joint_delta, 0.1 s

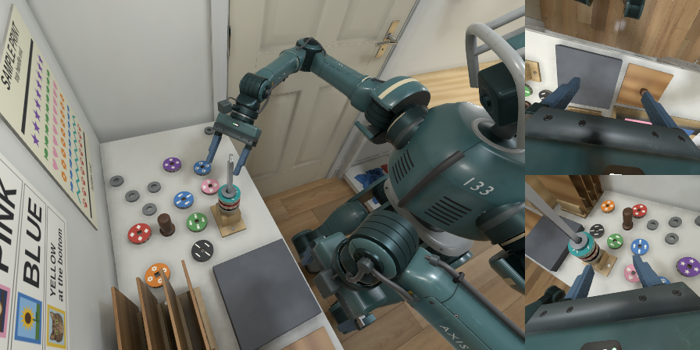R joints 89 80 -85 115 -85 49 -5, 493 -286 132, 55 44 -71, 62 -78 -1, 70. L joints 105 29 -88 99 104 -97 71, 435 84 168, 0 0 -100, 0 100 0, 110. Torso joints 267. Base. Camera 646 120 637, -36 -52 -77, -90 43 13

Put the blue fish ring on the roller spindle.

R463459501364598493322500 B500500500
